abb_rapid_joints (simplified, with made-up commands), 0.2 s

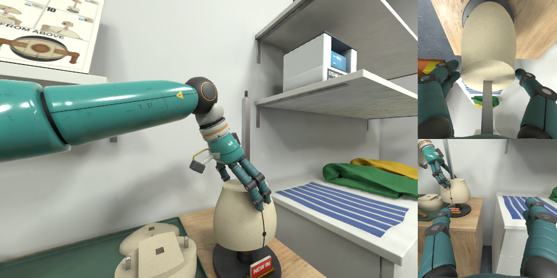R joints -54 44 26 128 -5 23 142, 268 -430 984, 96 26 -4, 26 -96 8, 126, tips 0 -75 146, 12 74 147, -12 74 147. L joints 82 12 -50 71 -110 78 82, 502 -168 983, 13 -46 -88, 97 25 1, 101, tips 0 59 145, 12 -58 147, -12 -58 147. Torso joints 487. Base. Head -12 2. Camera 197 -19 1115, 98 -21 -3, -21 -98 0
T_ROB_R: MoveAbsJ [-53.5,44.0,26.2,128.3,-5.1,22.5,142.3], v10, fine, tool0;
T_ROB_R: g_MoveTo 126.1;
T_ROB_R: Set_thumb [0.0,-75.4,145.7];
T_ROB_R: Set_index [11.5,74.3,146.6];
T_ROB_R: Set_middle [-11.5,74.4,146.5];
T_ROB_L: MoveAbsJ [81.9,11.9,-50.0,71.4,-110.3,77.9,81.6], v10, fine, tool0;
T_ROB_L: g_MoveTo 100.6;
T_ROB_L: Set_thumb [0.0,59.5,145.4];
T_ROB_L: Set_index [11.5,-58.1,146.6];
T_ROB_L: Set_middle [-11.5,-58.2,146.8];
Set_torso [487.0];
Set_base [0.0,0.0,0.0];
Set_head [-12.4,1.8];

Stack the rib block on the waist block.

T_ROB_R: Set_thumb [0.0,-74.6,145.8];
T_ROB_R: Set_index [11.5,74.1,146.7];
T_ROB_R: Set_middle [-11.5,74.3,146.6];
T_ROB_L: MoveAbsJ [81.5,13.6,-49.3,73.6,-109.4,78.6,81.5], v60, fine, tool0;
T_ROB_L: g_MoveTo 119.4;
T_ROB_L: Set_thumb [0.0,69.4,145.4];
T_ROB_L: Set_index [11.5,-68.1,146.6];
T_ROB_L: Set_middle [-11.5,-68.2,146.8];
Set_base [-0.2,-0.2,0.0];
